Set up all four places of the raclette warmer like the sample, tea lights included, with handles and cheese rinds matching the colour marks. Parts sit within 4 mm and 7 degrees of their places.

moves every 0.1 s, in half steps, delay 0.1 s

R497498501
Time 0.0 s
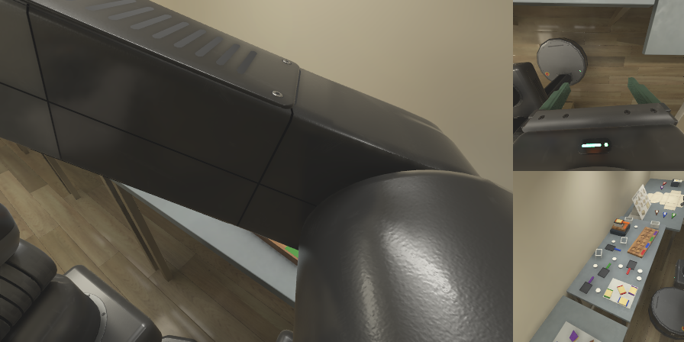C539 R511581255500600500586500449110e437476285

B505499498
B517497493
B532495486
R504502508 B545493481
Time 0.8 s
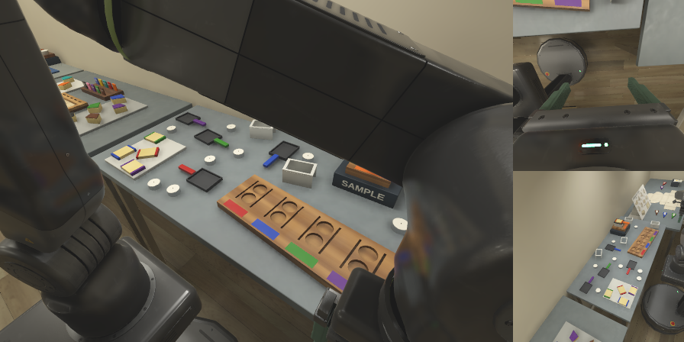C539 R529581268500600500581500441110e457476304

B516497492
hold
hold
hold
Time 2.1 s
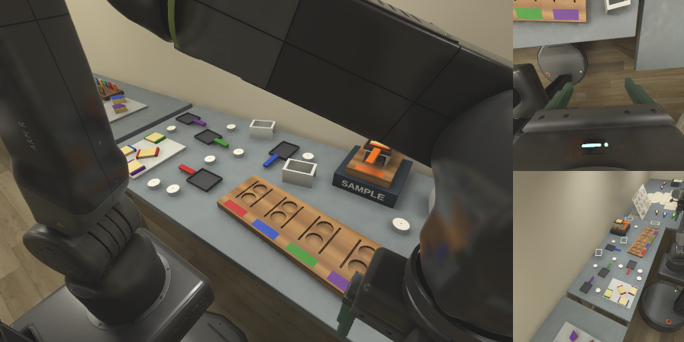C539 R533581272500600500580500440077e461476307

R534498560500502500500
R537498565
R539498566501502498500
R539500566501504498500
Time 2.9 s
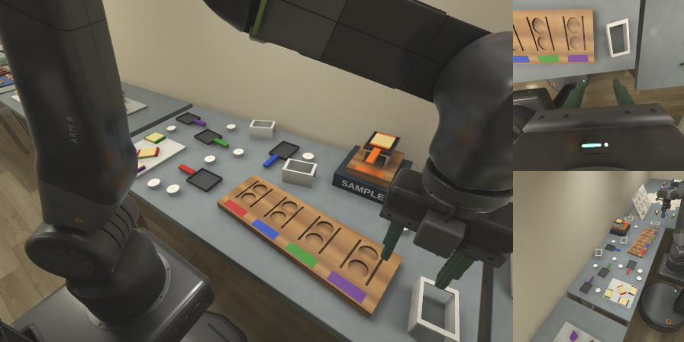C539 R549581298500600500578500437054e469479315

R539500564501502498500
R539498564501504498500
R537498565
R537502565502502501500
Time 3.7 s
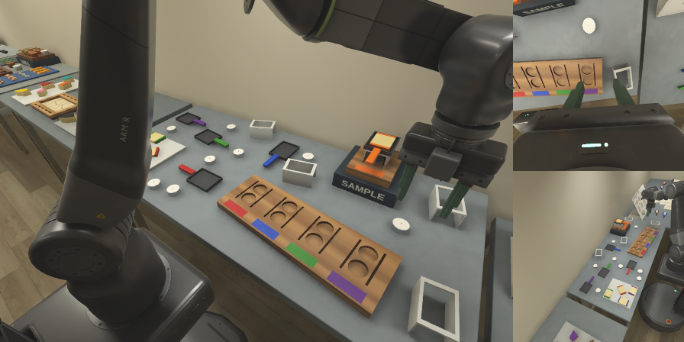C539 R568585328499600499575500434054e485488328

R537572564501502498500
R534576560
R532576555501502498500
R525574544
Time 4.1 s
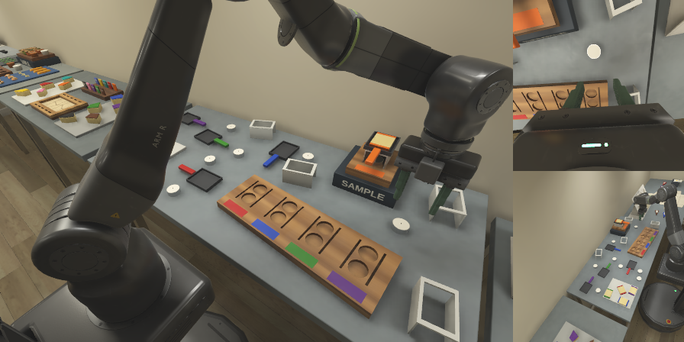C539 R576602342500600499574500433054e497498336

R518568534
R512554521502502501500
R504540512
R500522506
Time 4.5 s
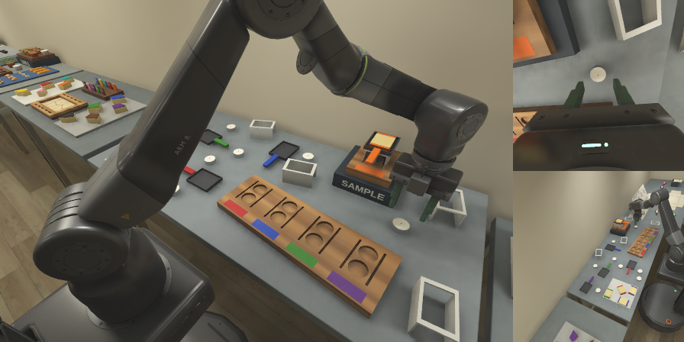C539 R581616349499600500573500432054e504506341

R499508502
R498502499
hold
hold
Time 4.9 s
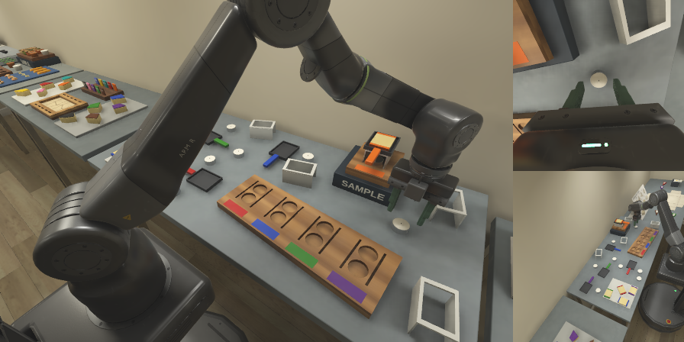C539 R581618350500600500573500432054e505507341

hold
hold
R496496499
R494496500
R494496500
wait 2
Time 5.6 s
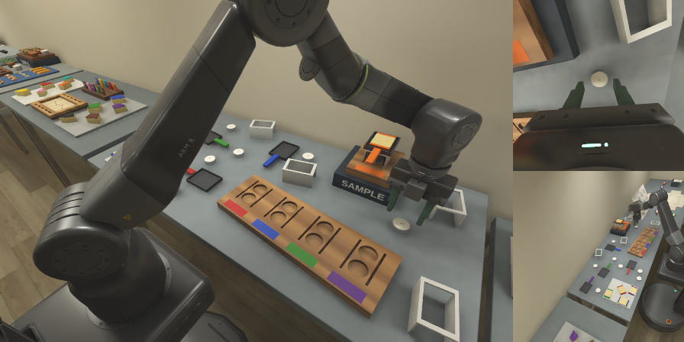C539 R580618350500600500573500432054e505507341

R497512497
R495524496
R497532497499500497500
R498530499
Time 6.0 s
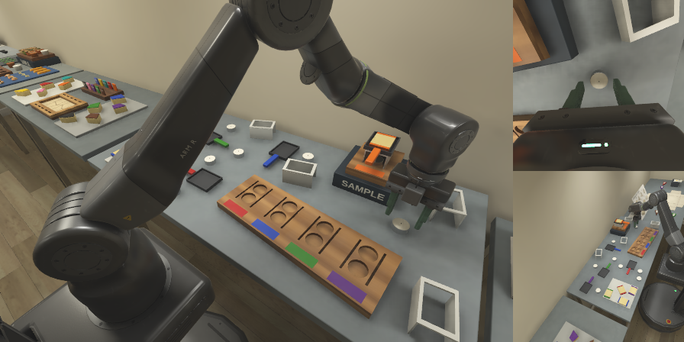C539 R580623349500600500573500432054e506508341

R498520499500500500500
R496510499
hold
hold
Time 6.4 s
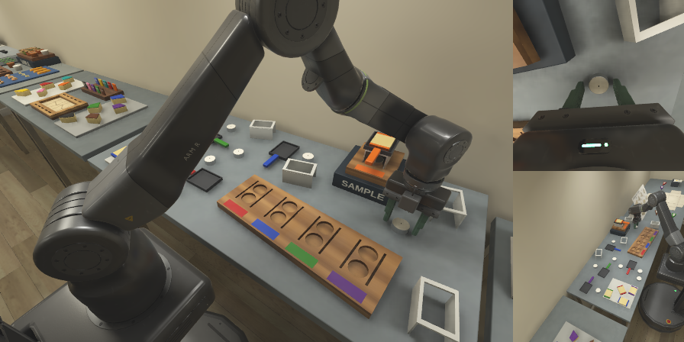C539 R580626349500600500573500432054e507510342

R498498499500500500480
hold
hold
hold
R497498501
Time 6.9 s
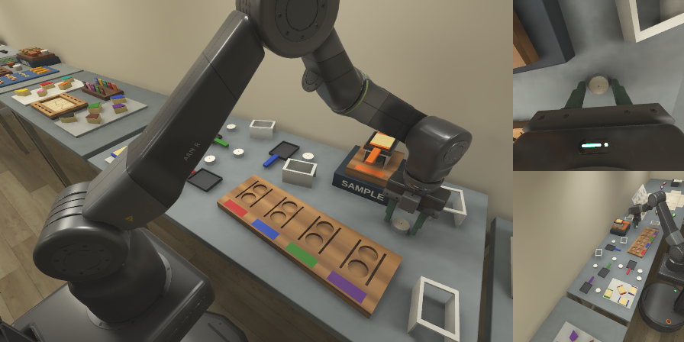C539 R580626349500600500573500432037e508510342

hold
hold
hold
R495488496
R488474492
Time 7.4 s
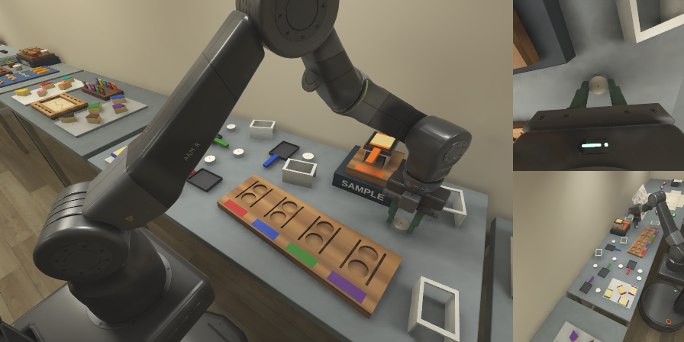C539 R580626349500600500573500432037e507510341

R473456480
R458446469
R443456457
R431474449
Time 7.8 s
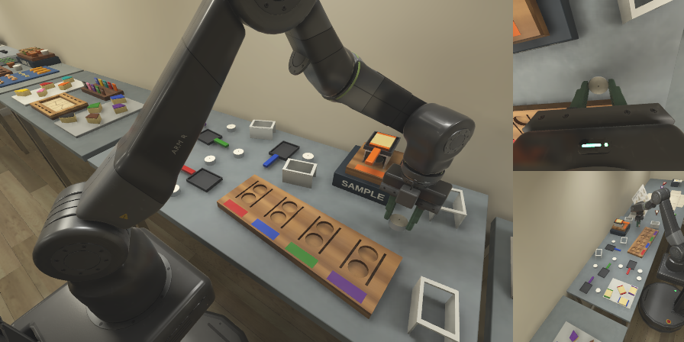C539 R571616342500600500573500432037e499500337

R430488446
R433494449
R443500457
R456504468
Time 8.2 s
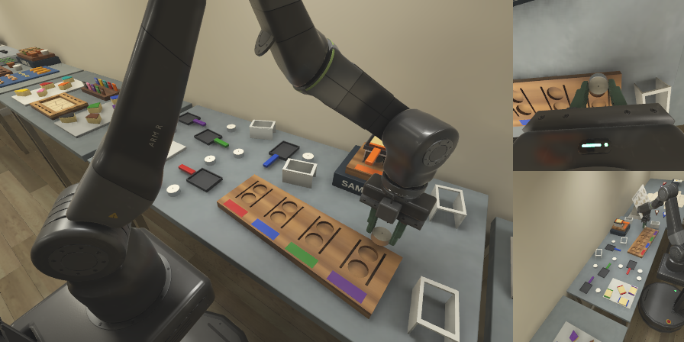C539 R559615332500600500573500432037e492493332

R471510480
R483516488
R491514495
R494508498
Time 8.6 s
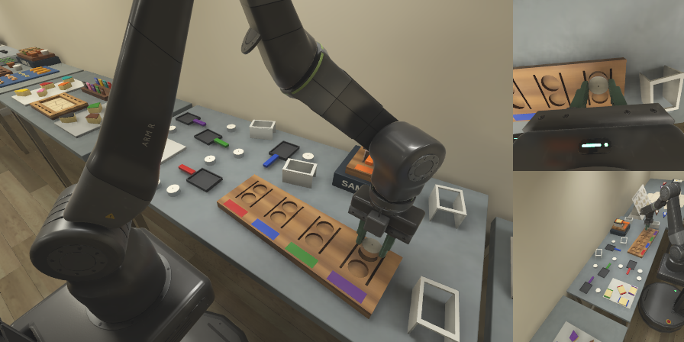C539 R553618328500600500573500432037e490491330

hold
hold
hold
R497502501
R497508501
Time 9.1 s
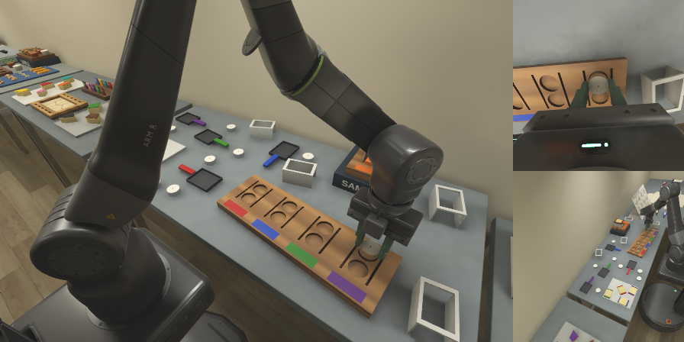C539 R553619328500600500573500432037e490492330

R498514499
R498516499
R498512499
R497506501500500500517
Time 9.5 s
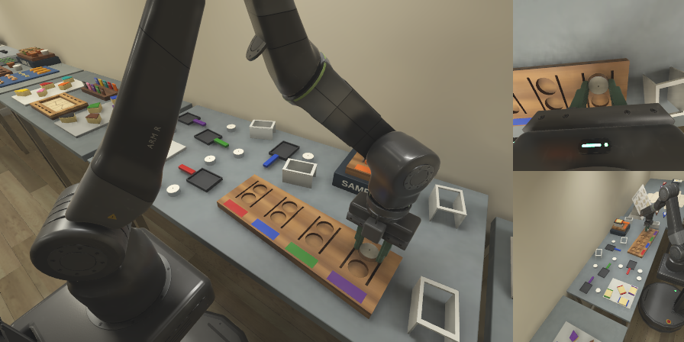C539 R553622328500600500573500432037e493493330

hold
hold
hold
hold
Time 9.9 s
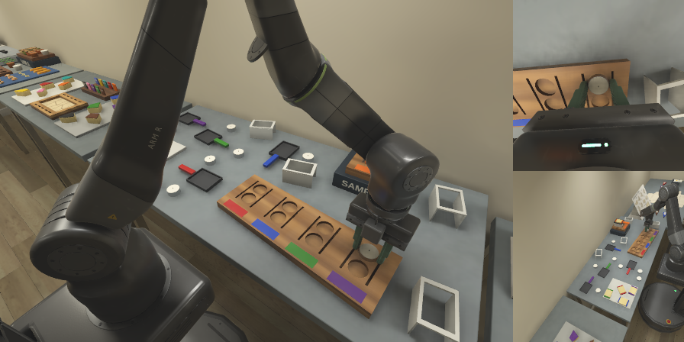C539 R553622328500600500573500432054e493494331

hold
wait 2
R497486501
R496472505
R492456523
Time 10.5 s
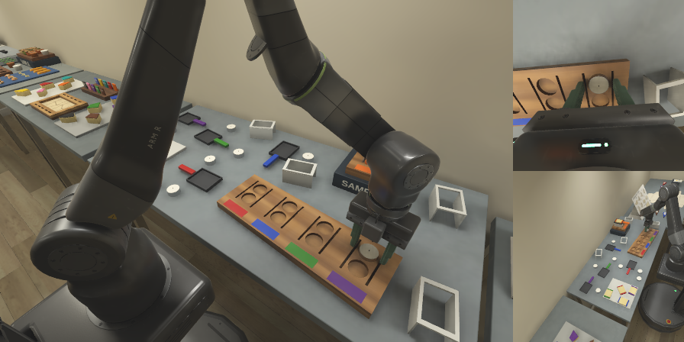C539 R553620329500600500573500432054e491492330

R490446543
R486454567
R483470587
R480486601
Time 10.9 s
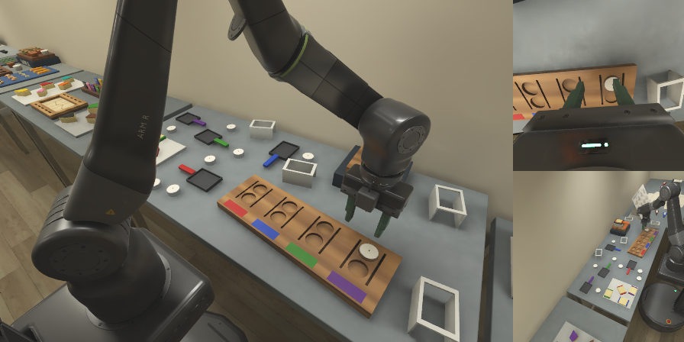C539 R551611343500600500573500432054e484488336

R478496607
R478500607
R478498607
R478498607
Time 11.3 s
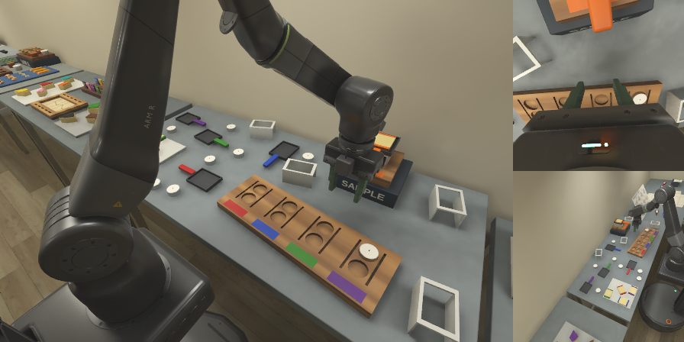C539 R547610364500600499573500432054e481489344

R479500605
R479500605
R478498607
R478498607
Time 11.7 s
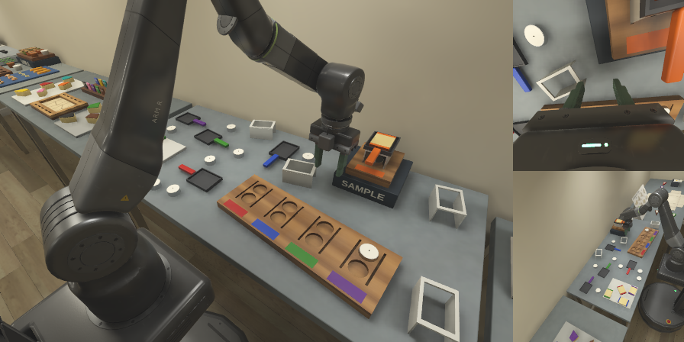C539 R542610391500600499573500432054e478493358

R479498605
R481500599
R482504591
R485516575
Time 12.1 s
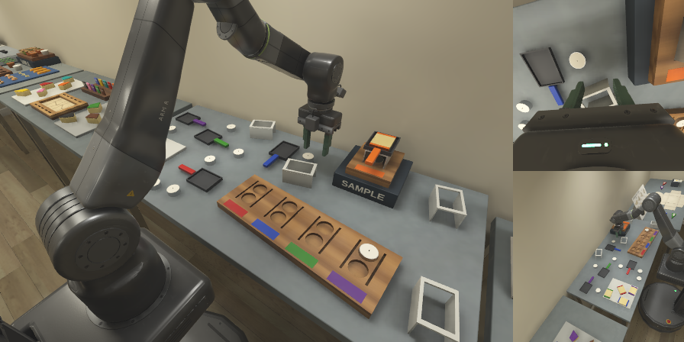C539 R538611413500600499573500432054e477499369

R489530557
R492536535
R496536518
R497524508
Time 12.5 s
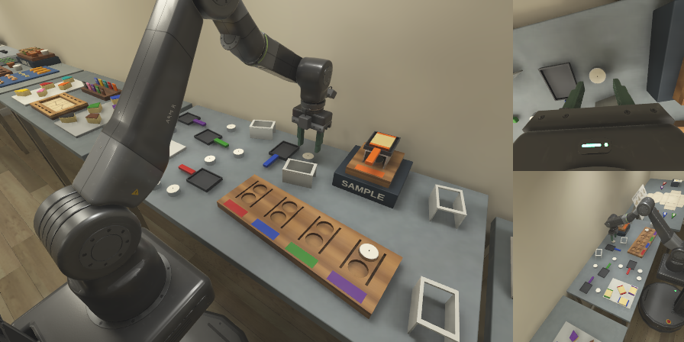C539 R536618423500600499573500432054e478505376

R497512501
hold
hold
R500498500501500498500
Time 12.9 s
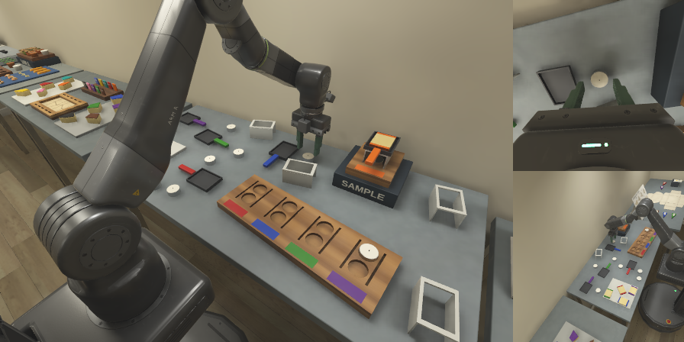C539 R536620423500600500573500432054e478506377

hold
hold
R499498497
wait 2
R501498496
hold
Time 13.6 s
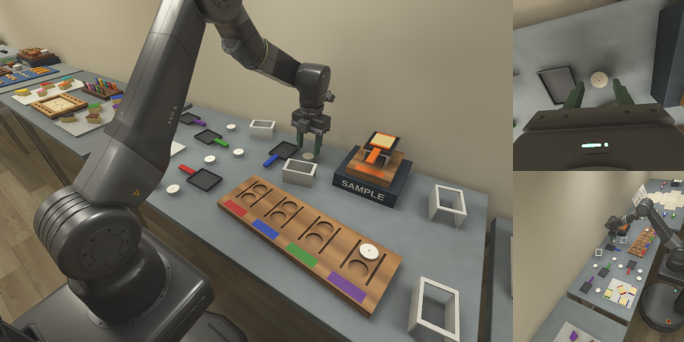C539 R536620423500600500573500432054e478505377

hold
hold
R499510497
R501520498
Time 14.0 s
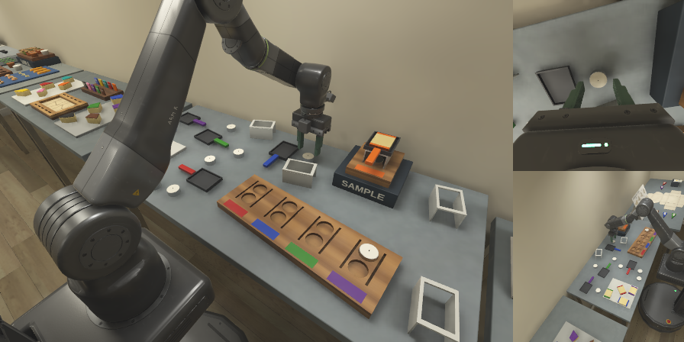C539 R536621423501600500573500432054e478506377

R501526498
R501526498
R499518497
R498508499
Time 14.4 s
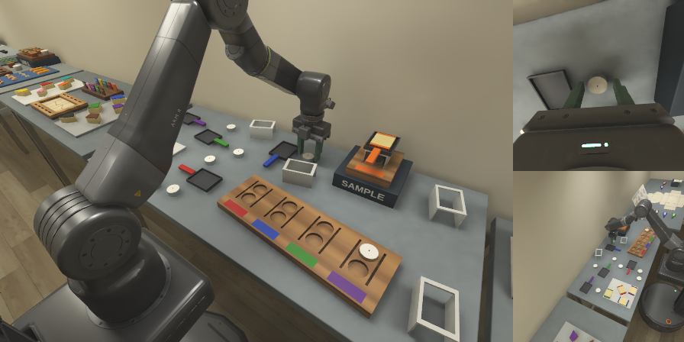C539 R537626422500600500573500432054e480508379

hold
hold
R499498497500500500481
hold
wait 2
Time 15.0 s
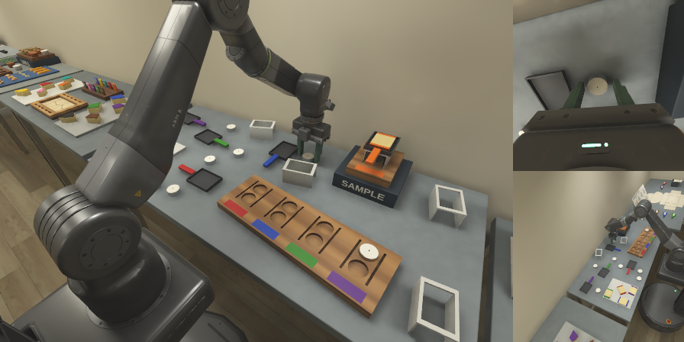C539 R537627422500600500573500432052e480509379

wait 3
R498500499500500500497
hold
hold
R499490497
R499476496
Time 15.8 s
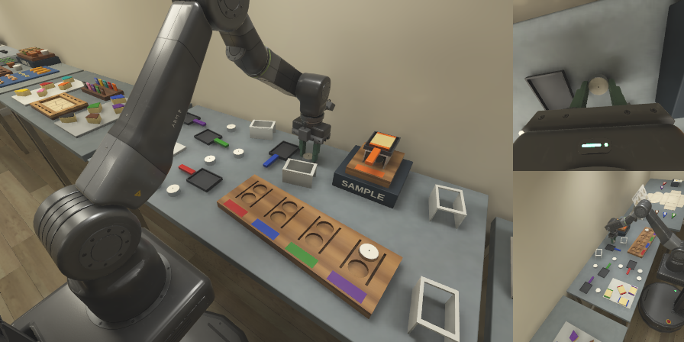C539 R537627422500600500573500432037e480509379

R500450483
R500430468
R502428444
R506440422
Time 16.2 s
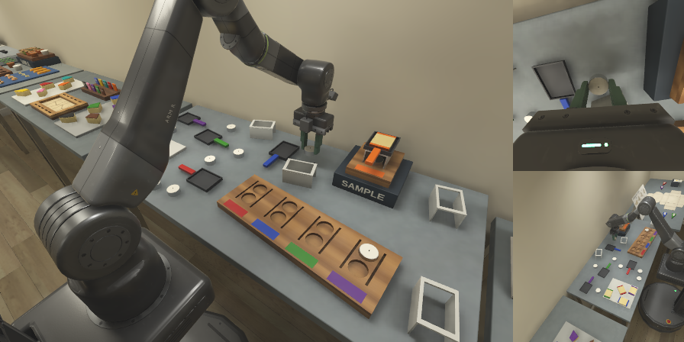C539 R537613415501600500573500432037e477500371

R508462403
R508480395
R508492395
R508496395
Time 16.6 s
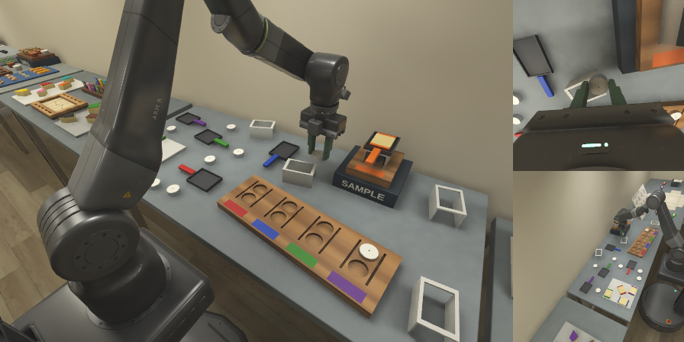C539 R539608393500600500573500432037e476492358

R507498393
R507500393
R507500394
R507498394
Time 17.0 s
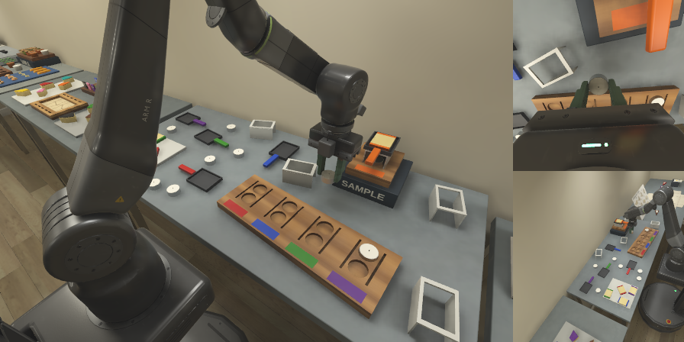C539 R541608372500600500573500432037e476488349

R507498393
R507498393
R507498394
R506498396
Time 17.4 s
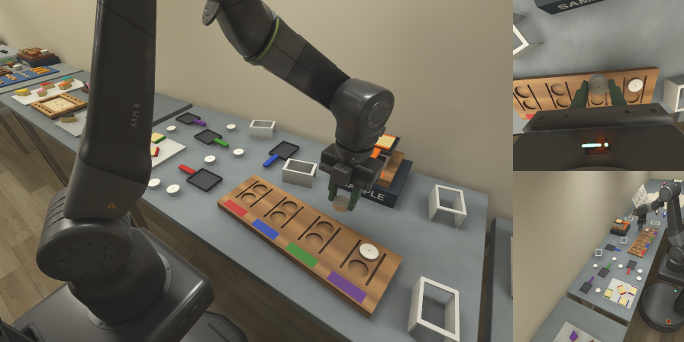C539 R543608346500600500573500432037e477485335

R506500401
R506504409
R503520425
R501538441
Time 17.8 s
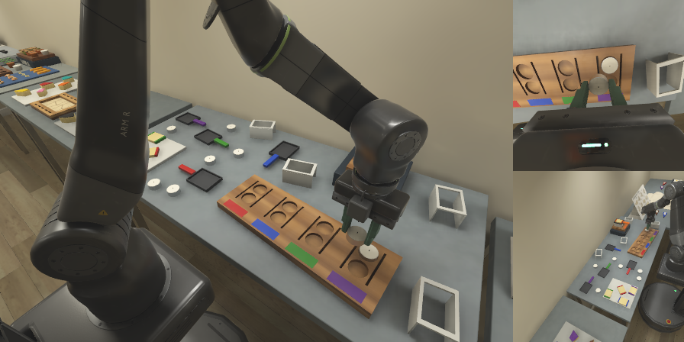C539 R545610325500600500573500432037e480485327

R502542463
R501538479
R498524493
R499512497
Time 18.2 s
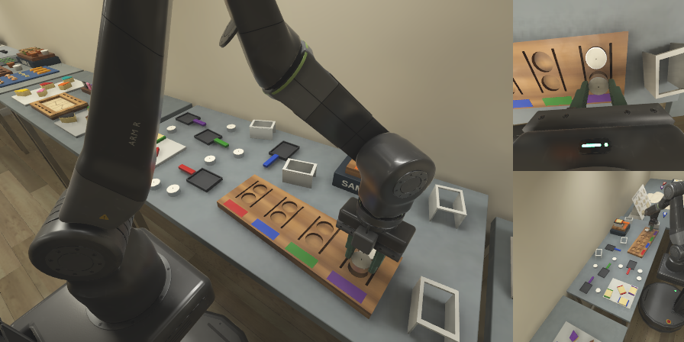C539 R546618320500600500573500432037e486488325

hold
hold
R497498501
hold
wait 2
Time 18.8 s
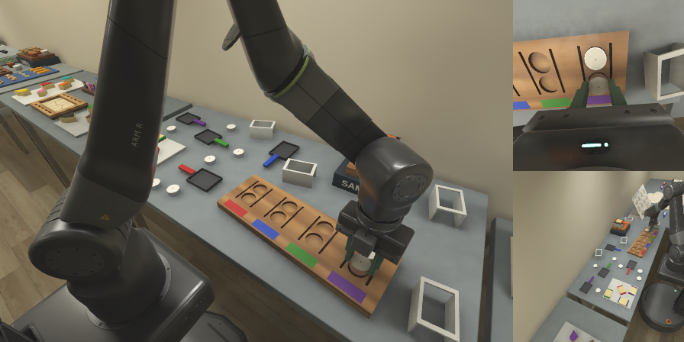C539 R546619320500600500573500432037e487489326

hold
R497500503
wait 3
R496502499
R496508499
